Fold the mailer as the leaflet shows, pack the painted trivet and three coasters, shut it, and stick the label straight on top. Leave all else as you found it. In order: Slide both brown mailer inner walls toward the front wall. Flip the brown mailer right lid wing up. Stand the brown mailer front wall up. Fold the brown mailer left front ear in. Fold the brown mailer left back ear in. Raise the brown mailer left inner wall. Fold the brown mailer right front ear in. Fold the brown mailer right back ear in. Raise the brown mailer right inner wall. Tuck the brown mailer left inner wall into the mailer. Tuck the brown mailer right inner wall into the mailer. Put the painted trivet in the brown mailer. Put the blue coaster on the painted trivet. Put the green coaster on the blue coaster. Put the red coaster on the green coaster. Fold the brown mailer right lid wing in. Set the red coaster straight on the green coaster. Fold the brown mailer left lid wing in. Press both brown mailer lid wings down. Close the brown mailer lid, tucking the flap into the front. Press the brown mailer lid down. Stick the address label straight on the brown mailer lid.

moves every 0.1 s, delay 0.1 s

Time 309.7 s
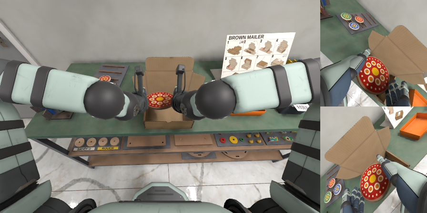C552 R500587332422538549562560551024t547587562i522620582m504629586r485621582e578530288 L499587330580538547560439448025t547413563i522379581m504371586r485378582e420532291 E500552

Rm498493507r500489510 B500490502
Rr500491509 Lr501511509 B500490502
Rm498490510r501496503 Lr501505504 B499490501
Rr501499501 Lr501502502 B499490501
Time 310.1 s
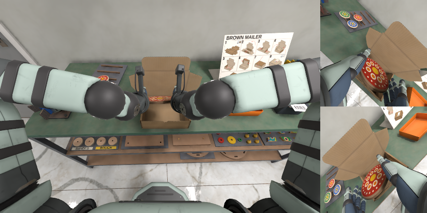C552 R500586332421537549561561551026t547587562i522620582m504632582r485612591e577530288 L499587330580537547559438448026t547413563i522379581m503370583r485388590e420532291 E500552

Rr501502499 Lm499510511r501500501 B499491501
Rm498488513r501503498 Lm499511511r501498499 B499493501
Rr501505496 Lm499511512r501497499 B499494501
Rm498487514r501505496 Lm499512512r501496497 B500495501
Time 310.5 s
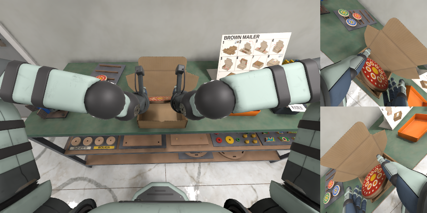C552 R500586332421537549560561551026t547587562i522620582m504632581r486613591e577530288 L499587330580537547559438448026t547413563i522379581m503369583r486389591e420532291 E500552

Rm498486514r501506495 Lm499512513r501496497
Rm498487513r500505495 Lr501495496 B500499500
Rm498487514r500504495 Lm499513513r501495495 B500498500
Rr500504495 Lm499514514r501494494 B500497500
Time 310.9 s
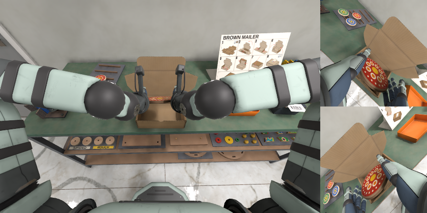C552 R500587332421537549561561551025t547587562i522620582m503631582r486620585e577530288 L499587330580537547559438448026t547413563i522379581m504369583r486383587e420532291 E500552

Rm499487512r499504496 Lr502496495
Rm500490509r499503497 Lm497503502r503497497
Rr499502497 Lm497501500
Rm500492507r500500499 Lm496499499r504499499
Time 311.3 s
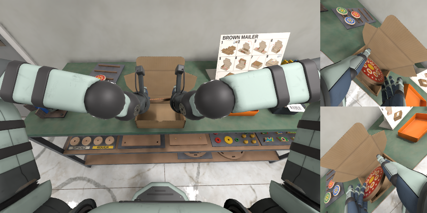C552 R499586332420536549559562552022t547587562i522620582m503624591r485623581e577530289 L500587330581536546558438447020t547413563i522379581m505381596r483377580e420532291 E500552

Rm500493506 Lm496496497
Rm500494505 Lm495495496r505501501
Rm500495504r500501499
Rm500496503r499502498 Lm495496496r506501501
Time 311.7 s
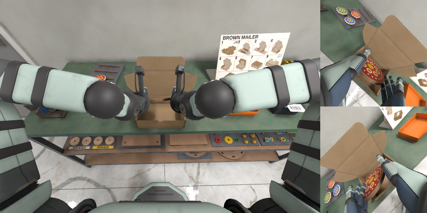C552 R499586332420536548559562552021t547587562i522620582m504623592r486621583e578530289 L500587330581535546557437447022t547413563i522379581m505378593r483376579e420532291 E500552

Rm499497502 Lm495496496r506501501
Rm499497502r500502498 Lm495496495r507501501
Rm499498502r500501498 Lm495496496r507500499
R500499499500500500500m499499501 L500499499500500500500m495497496r507501500
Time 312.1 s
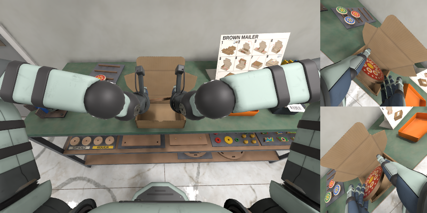C552 R499586332420536548559562552022t547587562i522620582m504624591r485622581e578530289 L500587330581535546557437447023t547413563i522379581m505375590r483378582e420532291 E500552

R501500499m499504496r500499500 Lm495498497r507500498
Rm500506494r500499501 Lm494499498r508499497
Lr508499496
Rm500503497 Lr508498495
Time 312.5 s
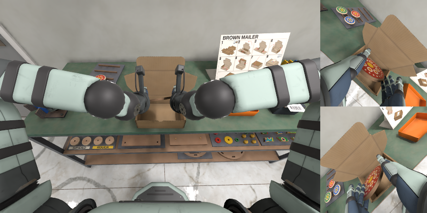C552 R499586332420536548559562552023t547587562i522620582m503626589r485622581e578530289 L500587330581535546557437447024t547413563i522379581m505373588r484380584e420532291 E500552

Lr509498495
Lm493498496r509498495
Lr509500499
Lm494497495
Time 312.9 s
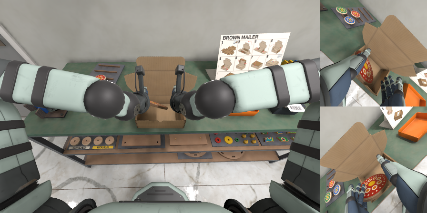C552 R499586332420536548559562552024t547587562i522620582m503628586r485622582e578531289 L500587330581535546557437447024t547413563i522379581m504373589r486376577e420532291 E500552

Lm494497494r506503504
Lm494497493
Lr506504505
Lm494496492r506504506
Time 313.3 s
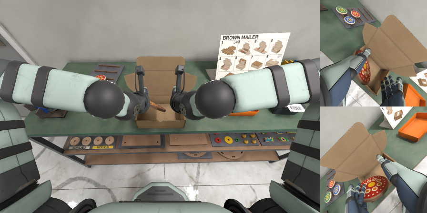C552 R499586332420536548559562552024t547587562i522620582m503628586r485622582e578531289 L500587330581535546557437447024t547413563i522379581m503373589r486375575e420532291 E500552

Lm494496492r507505508
Lm494497493
Lm493497494r508504506
Lm493498497
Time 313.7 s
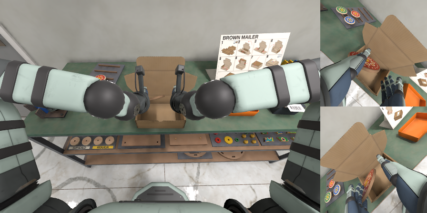C552 R499586332420536548559562552024t547587562i522620582m503628586r485622582e578531289 L500587330581535546557437447025t547413563i522379581m504371582r484378580e420532291 E500552

Lr508503503
Lr508501501
Lm494501502r508500499
R503500499 L501501499m493501503
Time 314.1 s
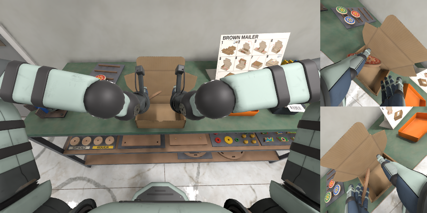C552 R499586332420536548559562552024t547587562i522620582m503628586r485622582e578531289 L500587330581535546557437447027t547413563i522379581m504368578r485381585e420532291 E500552

R511501500 L503505501m493502504r508498498
R520502501 L506510504r508499498
R525502502 L509512506m493503505r508498498
R527503502 L510512506r508497496
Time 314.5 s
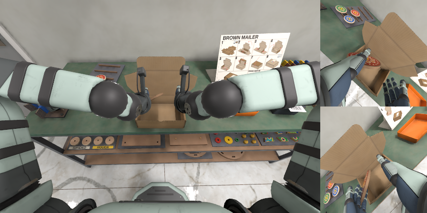C552 R503587332420536548559562552024t547587562i522620582m503628586r485622582e583532287 L502589331581535546557437447027t547413563i522379581m504368579r485381585e422533292 E500552

R526503502 L509513506m493503505r508497496
R525503501 L508514506r508496495
R522502501 L508514507m493504505
R516501501 L508513507m493506507r509497497
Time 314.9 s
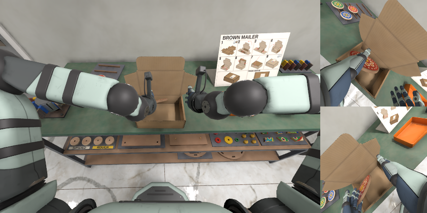C552 R514588333420536548559562552024t547587562i522620582m503628586r485622582e595537283 L505595334581535546557437447027t547413563i522379581m504368581r484381584e426537296 E500552

R508500500 L507513506m492506507r510497497
L506512505r510497497
L506510504
L505508503m492504503r511499499
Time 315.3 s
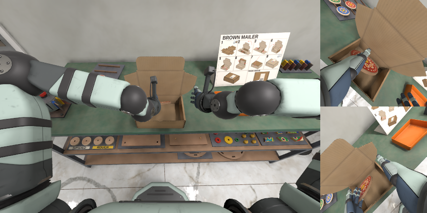C552 R519589334420536548559562552024t547587562i522620582m503628586r485622582e599540280 L509601337581535546557437447025t547413563i522379581m505372587r484377581e430541300 E500552

L502504501m491502502r511501500
Lm491501500
Lm491502502r511499498
Lm491503502r512499498
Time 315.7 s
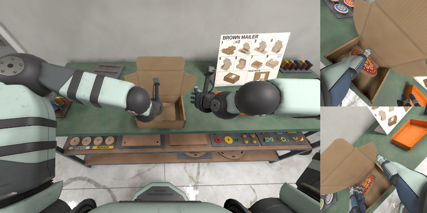C552 R519589334420536548559562552024t547587562i522620582m503628586r485622582e599540280 L510603339581535546557437447024t547413563i522379581m505373588r484378581e431542301 E500552

Lm491502501
Lm490501500
R499500500 L499498499m490498496
R498500501 Lm491496494
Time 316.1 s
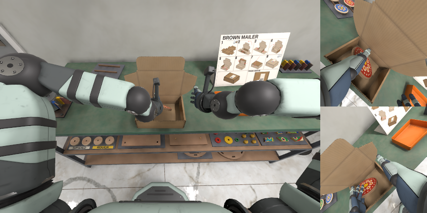C552 R519589334420536548559562552024t547587562i522620582m503628586r485622582e600540280 L510603339581535546557437447022t547413563i522379581m504378593r485376578e431542301 E500552

Lm491496493
L499499499m491495492
Lm491495492r511502502
Lm491495491r511503503
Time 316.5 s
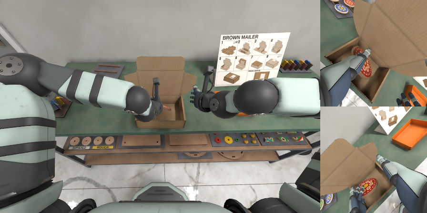C552 R518589334420536548559562552024t547587562i522620582m503628586r485622582e599540280 L510603339581535546557437447022t547413563i522379581m504377592r485375577e431542301 E500552

Lm491495491
L499500500501499499500m490495491r512504505
L499502501502497497500m490494489r512505506
L499505502503496495500m490495491r512505506
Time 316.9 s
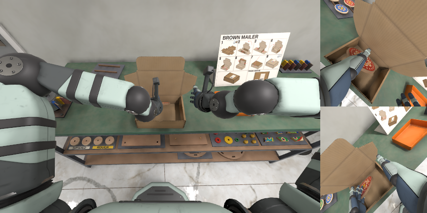C552 R518589334420536548559562552024t547587562i522620582m503628586r485622582e599540280 L510603339581534547557437447024t547413563i522379581m504374587r484375577e431542301 E500552

L499506503504496494500m490494490r512507507
L499506503504496494500m490499498r512506506
L499506503503495495500m490501502e503512506
L499506502503495495500m491504506r510502501
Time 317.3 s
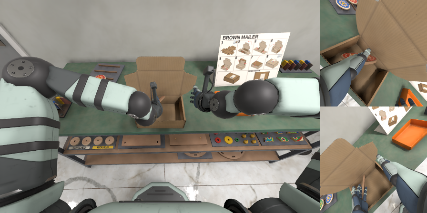C552 R518589334420536548559562552024t547587562i522620582m503628586r485622582e599540280 L510605341581525553555435448028t547413563i522379581m503366575r487382586e432545302 E500552

L500506502502497496500m492504506r509498497
L500506501502498497500m492505507r508496495
L500506500502498498500m492505507r508494493
L500507500501498498500m493506508r508493492
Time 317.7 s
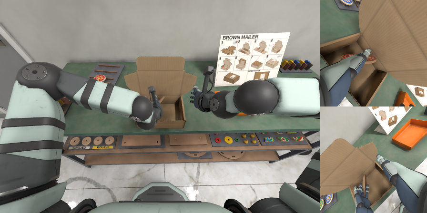C552 R518589334420536548559562552024t547587562i522620582m503628586r485622582e599540280 L510607342580519558553433449028t547413563i522379581m502366577r488386590e434549304 E500552

L500507500501498498500m492507509r508493492
L499506500502498497500r508493492
L499506500501498497500m490507508r507494492
L499505499501499498500r508495494
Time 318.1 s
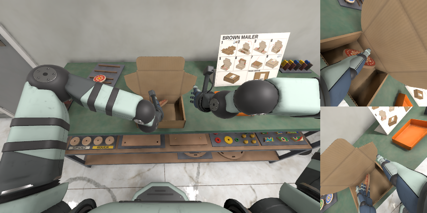C552 R518589334420536548559562552024t547587562i522620582m503628586r485622582e599540281 L510610343578515561553432449026t547413563i522379581m505368582r486382586e436552306 E500552

L500502499r508495494
L500500499500500499500m489505505
Lm488504504r509497496
Lr509498496
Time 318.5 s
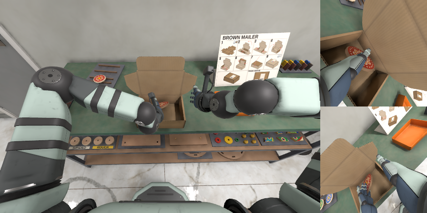C552 R518589334420536548559562552024t547587562i522620582m503628586r485622582e599540280 L510612343578513562552432449025t547413563i522379581m506372586r485376580e436553306 E500552

Lm498509508r510500499
Lm498510509
L500499498m497507506r509499498
Lm495500500r507497495
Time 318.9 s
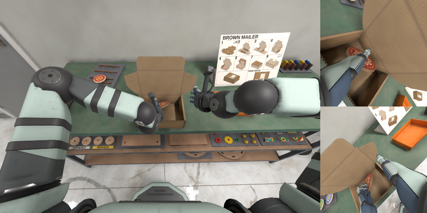C552 R518589334420536548559562552024t547587562i522620582m503628586r485622582e599540280 L510612343578513562552432449022t547413563i522379581m508378593r486378581e436553306 E500552

Lm495498498
Lr507498496
Lm496501501r507499498
Lr507500499
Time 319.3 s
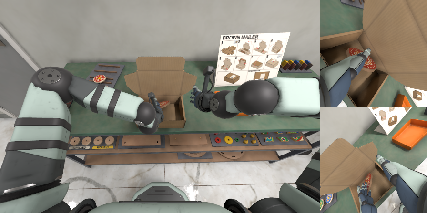C552 R518589334420536548559562552024t547587562i522620582m503628586r485622582e599540280 L510611343578513562552431449022t547413563i522379581m508378592r486377581e436553306 E500552

Lm496501501
Lm496499499
hold
hold
Lm494511508r508497495
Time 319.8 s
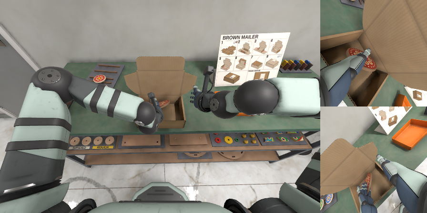C552 R518589334420536548559562552024t547587562i522620582m503628586r485622582e599540280 L510612343578513562552431449022t547413563i522379581m509378592r486379583e436553306 E500552

Lm494513509
Lm494510507
Lm494500500
Lm495494496r508498497
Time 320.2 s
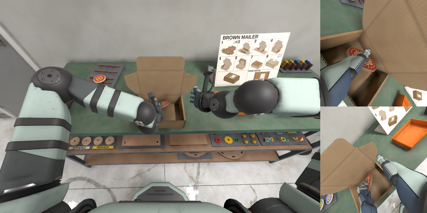C552 R518589334420536548559562552024t547587562i522620582m503628586r485622582e599540280 L510612343578513562552431449017t547413563i522379581m509388599r486379583e436553306 E500552

Lm494493495r508499498
Lm494496497r508501500
Lm494499499r508502501
Lm494500500
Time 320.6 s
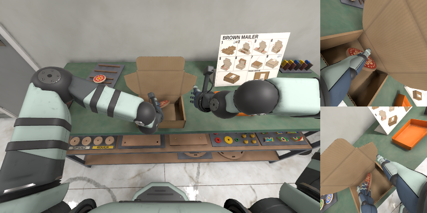C552 R518589334420536548559562552024t547587562i522620582m503628586r485622582e599540280 L510611343578513562552431449020t547413563i522379581m509382594r487380584e436553306 E500552

Lm494499500r507499498
hold
hold
L502503496502503505500
L505506494503507510500
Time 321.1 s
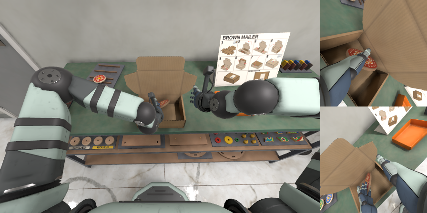C552 R518589334420536548559562552024t547587562i522620582m503628586r485622582e599540280 L510612343578514561552432449020t547413563i522379581m509381594r487381586e436553306 E500552

L507508493503508513500
L506508493503508513500
L506509492503508512500m494501501r507497496
L505509492503508512500
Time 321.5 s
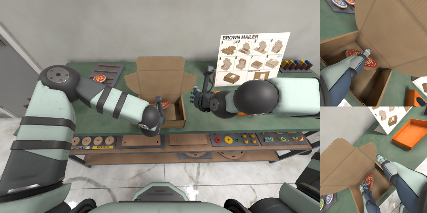C552 R518589334420536548559562552024t547587562i522620582m503628586r485622582e599540280 L513616340581526553557445439020t547413563i522379581m509381594r487382586e441552306 E500552

L504509493503509513500
L504509493503509513500
L504509493503508512500
L502508493503507511500
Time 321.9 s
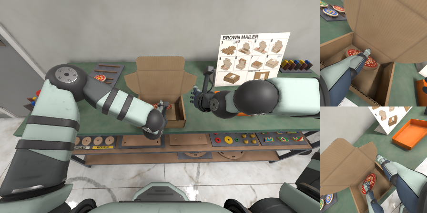C552 R518589334420536548559562552024t547587562i522620582m503628586r485622582e599540280 L515621337581539544558459430020t547413563i522379581m509381594r487381585e445552306 E500552

L501504495502505507500
L500501497501502503500
Lm494502502
hold
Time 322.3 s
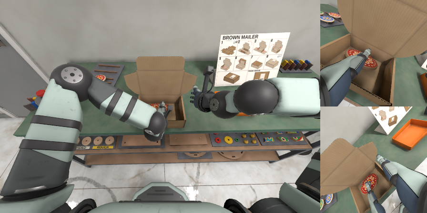C552 R518589334420536548559562552024t547587562i522620582m503628586r485622582e599540280 L516623336579545541558466425020t547413563i522379581m509380594r487381585e448551306 E500552

Lm496511507r505496495
Lt509506503i500504504m496512507r504498497
Lt519527517i499513513m496515508r503515510
Lt512553532i498522518m496517507r504559513
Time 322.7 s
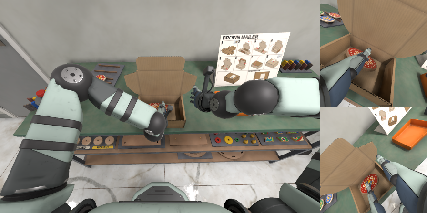C552 R518589334420536548559562552024t547587562i522620582m503628586r485622582e599540280 L516623336579545541558466426018t550415564i522381583m509389599r486381585e448551306 E500552

Lt484573539i498523517m496518506r505583485
Lt452576527m497515504r504567459
Lt456552512i499512506r503532457
Lt469529500m497506500r501505474
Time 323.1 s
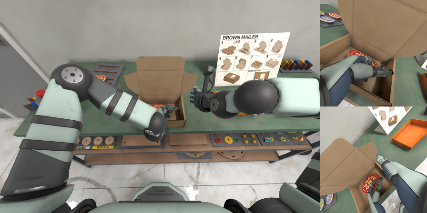C552 R518589334420536548559562552024t547587562i522620582m503628586r485622582e599540280 L516623336579545541558466425073t535492606i520405602m508408605r491464569e448551306 E500552

Lt486512497r501500489
Lt492505499i500502501m497503500r500499493
Lt497502499m497502500
Lm497501500r500500498
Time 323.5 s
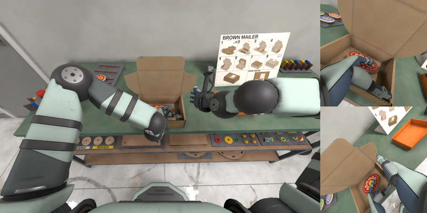C552 R518589334420536548559562552024t547587562i522620582m503628586r485622582e599540280 L516623336579545541558466425081t513511603i520410604m507411605r492465551e448551306 E500552

Li499495498m500495499r500504498
Li499493497m501485496r499506497
Li500494497m501485495r498506497
Li501494497m500485494r499503499
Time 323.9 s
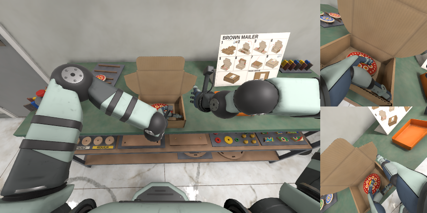C552 R518589334420536548559562552024t547587562i522620582m503628586r485622582e599540280 L516623336579545541558466425081t513510603i519406602m507403603r491469549e448551306 E500552

Li502494497m498485493r500499501
Li501492495m497487493r501498501
Li501493496m497490495r501498501
Li500494496m498493496
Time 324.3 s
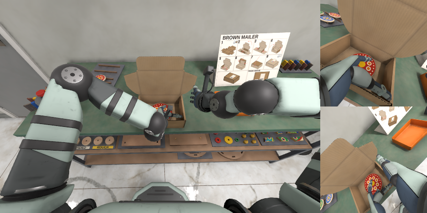C552 R518589334420536548559562552024t547587562i522620582m503628586r485622582e599540280 L516623336579545541558466426081t513510603i520399598m505386595r491469549e448551306 E500552

Lm499495497
Li501495496m500495497
Li501495496m500496497
Li501495496m500496498
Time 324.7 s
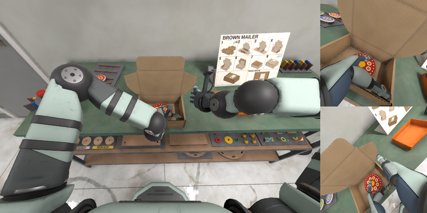C552 R518589334420536548559562552024t547587562i522620582m503628586r485622582e599540280 L516623336579545541558466426081t513510603i521394596m504379591r492469549e448551306 E500552

Li500495496m500496498
R499499499501500499500 L499498499i500495496m500497498
R501500498504493494500 L498482497i500495495m500496496
R502501496508484487500 L496461495i501495495
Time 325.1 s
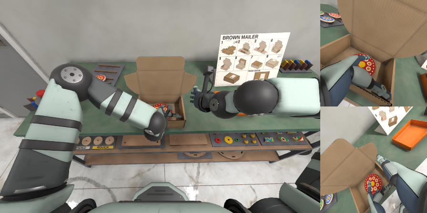C552 R518589334420536548559560553024t547587562i522620582m503628586r485622582e599540280 L516622336579545541558466426081t513510603i521391593m504374589r492469549e448551306 E500552

R505502494511479484500e518517492 L495452493i501495495e484470487
R507502493511479483500e519519491 L493456492i501495495
R509504494511479483500e519518487 L490472491500505506500
R509505494511478482500e519517485 L486488489501511514500i500495495
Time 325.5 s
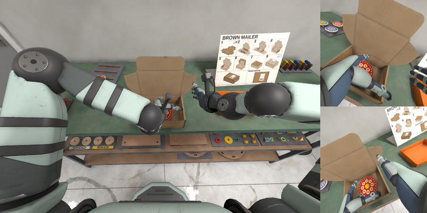C552 R521590332419550530551537577024t547587562i522620582m503628586r485622582e605546277 L513604333579546540557467425081t513510603i522388591m504371586r492469549e442539301 E500552

R510506493511478482500 L479498489501515519500i500495495
R512506492511478482500 L473501490501516520500
R514507492511478483500 L466502492501516519500i501495495
R515509492511478483500 L461503494501515519500i501495495
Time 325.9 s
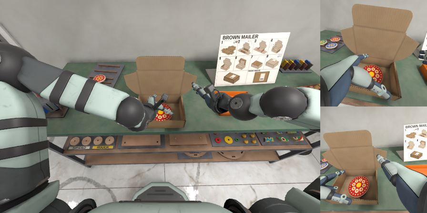C552 R527594329427567514529513595024t547587562i522620582m503628586r485622582e613552270 L503603329571566525547483413081t513510603i522385588m504371585r492469549e431535297 E500552

R516510491511478482500 L456504496501515520500i501495495
R517509491512478482500 L453504497501516520500i500496495
R517509492512478482500 L450504498501516519500e449518477
R518510492511478482500 L448504499502516520500i500500499e450520474
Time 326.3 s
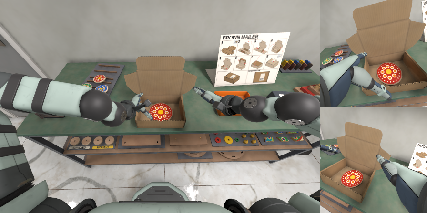C552 R535598325443582505498492600024t547587562i522620582m503628586r485622582e619559261 L484606328554583513529496404081t513510603i522379582m504371585r492469549e411537289 E500552

R519511492511478482500 L448505499502516520500
R519511492511478483500 L448504500501516520500
R519510493511478483500 L450503501501516520500
R520510494511478482500 L452503501501516520500
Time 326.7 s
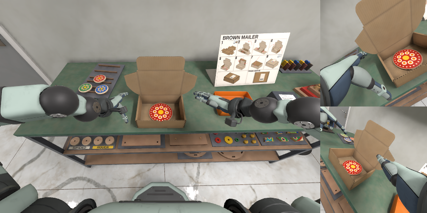C552 R544604322464593504464481591024t547587562i522620582m503628586r485622582e623564254 L462608328530595506507504400081t513510603i522380581m504371585r492469549e392545277 E500552

R519510494511478482500 L455502501501516520500
R518509494511478483500 L459501500502515520500
R512506496507485488500 L474501499501510513500
L489500499500504506500
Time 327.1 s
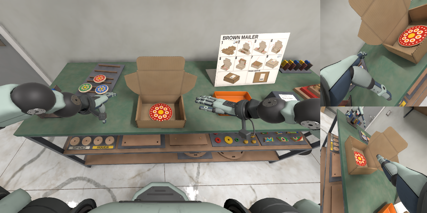C552 R552608321485598512433481572024t547587562i522620582m503628586r485622582e625567250 L443609329503600505484505401081t513510603i522380581m504371585r492469549e383551267 E500552

R501500499501499499500 L498500500500501502500
hold
R500499499
hold
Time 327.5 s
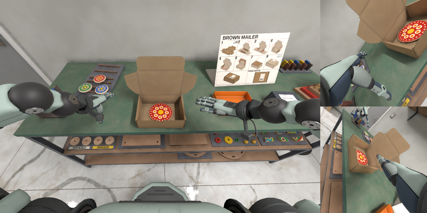C552 R553608321487598513431482570024t547587562i522620582m503628586r485622582e624568249 L441610329501600505482505402081t513510603i522380581m504371585r492469549e382551266 E500552

hold
L500499499
Lt500504498i499502502m500502501r500500503
Lt499512494i497505505m500505503r499499520
Lt499517490i496508507m500513505r498475544
Lt499517488i496508506m500513503r498432541
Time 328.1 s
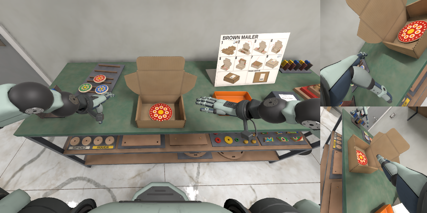C552 R553608321487598513431482570024t547587562i522620582m503628586r485622582e624568249 L441609329501600505482505402081t513517600i521383584m504375588r491470560e382551266 E500552

Lm500512502r499426522
Lr500444499
Lt501502497i500501501
Lt501501499r500489494
